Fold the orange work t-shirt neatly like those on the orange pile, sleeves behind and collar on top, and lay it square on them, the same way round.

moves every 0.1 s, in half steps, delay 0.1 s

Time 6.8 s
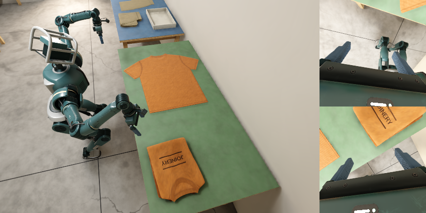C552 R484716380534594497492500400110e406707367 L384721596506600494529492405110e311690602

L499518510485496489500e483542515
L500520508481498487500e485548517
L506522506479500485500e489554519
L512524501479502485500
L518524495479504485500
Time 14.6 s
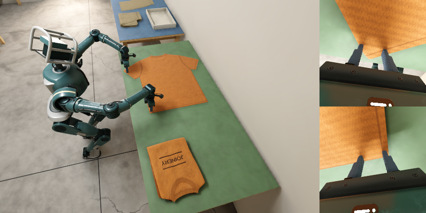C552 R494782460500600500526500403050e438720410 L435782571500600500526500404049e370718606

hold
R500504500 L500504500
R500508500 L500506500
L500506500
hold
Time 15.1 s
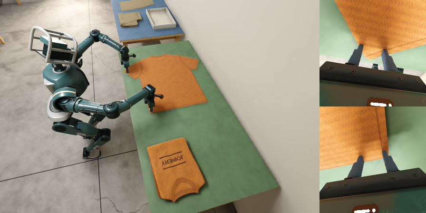C552 R494783460500600500526500403050e439721410 L435783571500600500526500404049e370718606

hold
R500500500
hold
L500502500500500500500
hold
L500504500
R500504500 Le502494498
R500506500
L500504500
hold
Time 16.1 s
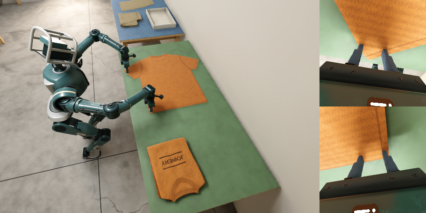C552 R494784460500600500526500403050e439721410 L435783571500600500526500403049e370717605

hold
R500504500
R500506500
hold
hold
R500506500
R500508500
R500508500
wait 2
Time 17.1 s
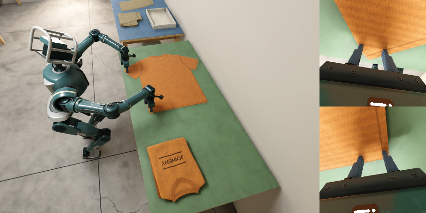C552 R494784460500600500526500403050e439721410 L435783571500600500526500403049e370717605

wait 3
R500508502500500500493 L500504500500500500494
R498506504500500500490 L500504500500500500490
R498506506500500502490
R498506506500500502490 L500504502500500502491
R498506506
R498506504500500500495 L500504500500500500494
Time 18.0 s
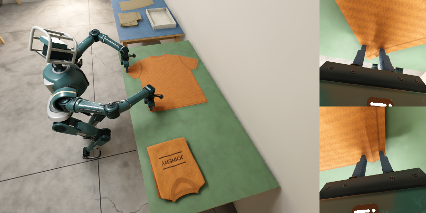C552 R493784461500600500526500403030e439721411 L435783571500600500526500403031e370717605

R498506506
R498506506500500502494 L500504500502500500494
R498506506
R498506504500500500493 L500504502500500502494
R498506506
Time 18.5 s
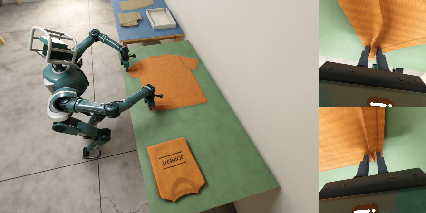C552 R493784462500600500526500404020e439721411 L435783571501600500526500403019e370717605

R498506506500500500495 L500504502500500500495
R498506506
R498506506 L498504500
hold
hold
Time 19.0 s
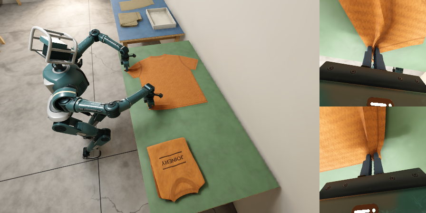C552 R493784463501600500526500403007e439721412 L435783571501600500526500403007e370717606

R498506502500500502495 L500504500500500502495
hold
hold
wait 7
R498500500 L498498500
R496492500 L496492500
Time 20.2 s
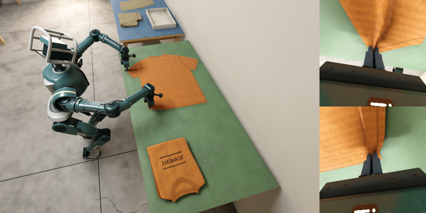C552 R493784463500600500526500403004e439721412 L435783571500600500526500403003e370717605

R494486498 L494486500
R492482498 L492482498
R490482497 L490484497
R488486497 L488486497
R482488495500500504500 L482486495500500504500
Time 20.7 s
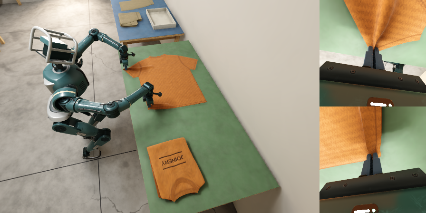C552 R491780463500600500526500403004e438720410 L433779571500600500526500403003e368716606

R474490493498500506500 L474488493498500506500
R463494490496500508500 L463490490498500508500
R453494487497500510500 L453492489499500510500
R445494483497500512500 L443492487497500512500
R437496482497500512500e486490465 L437492484497500512500e473494512
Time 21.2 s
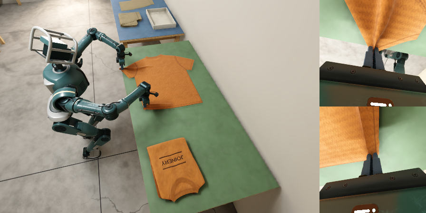C552 R481778460493600498526500403004e437718406 L423776568493600498526500403003e365716608

R431498480497500512500 L431494482497500512500e469494512
R431496480497500512500 L429494482497500512500e469500512
R433498480497500512500 L433496484497500512500e472502510
R437498482497500514500 L437496484497500514500
R443500483497500514500 L441498483497500514500
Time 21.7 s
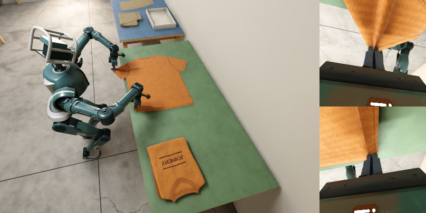C552 R463777455482598495526500403004e433717396 L405774563483598495526500403003e356715611

R445500485497500514500 L445498485497500514500
R449498485495500512500 L449498487497500514500
R453498487497500512500 L453498489497500512500
R457500488497500510500 L457498488499500510500
R463500488497500510500 L461500490499500510500
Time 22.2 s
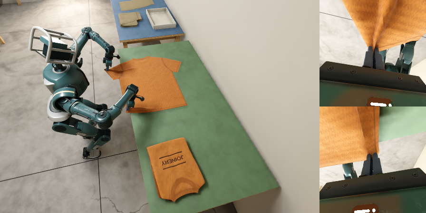C552 R449777452471595492526500403004e431717390 L391774559471595492526500403003e351716613

R467500490498498508500 L467500492498500508500
R472500494498498506500 L472500494498500506500
R474500493498500506500 L474498493498500506500
R478500493498500506500e496494494 L478500493498500506500
R488500495 L488500497
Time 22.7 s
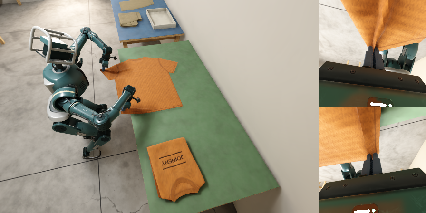C552 R440777449465593490526500404004e429718387 L383774557465593491526500403003e348718613

hold
L500500500
L500500500
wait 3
R500496500 L500488500
R500490500 L502474500
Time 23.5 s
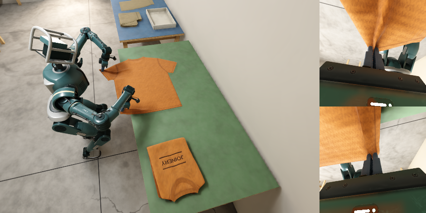C552 R439777449464593490527500404004e429717387 L382774557464593490526500403003e348718614

R502486502500500502500 L504464502
R504484502 L508458504500500498500e498478496
R506482502 L514452505
R508478502498500502500 L522444505502500498500
R514476503 L535438508
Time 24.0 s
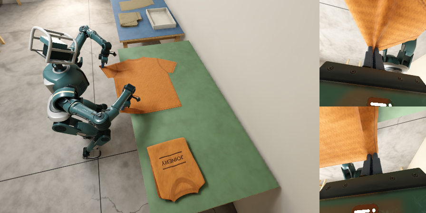C552 R440772449463592490527500404004e429716388 L384762558465593490526500404003e348714613

R520474507 L545436512502500498500
R527474509500500502500 L559436515
R531476508 L569440518502500498500
R535480508498500502500 L577446522500500498500
R537484510498500502500 L579456522500500496500e542464472
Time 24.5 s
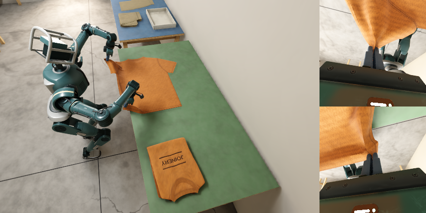C552 R447765451461592490526500404004e431714392 L399745562467594491526500404003e356707609

R535488510 L579468520502500496500e538452466
R533490508 L573474518e536454464
R529492508500500500500 L563482518e534468468
R525496509500500502500 L555492517502500498500e530478472
R520498505 L547496513e527480474
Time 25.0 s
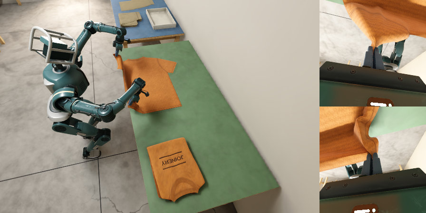C552 R456762454460591489526500404004e434713399 L418737567469595491526500404003e367697600

R516500503 L541496510e523488479
R510500503 L522498505e513494487
R504500502
L500500500500500498500
L500500500
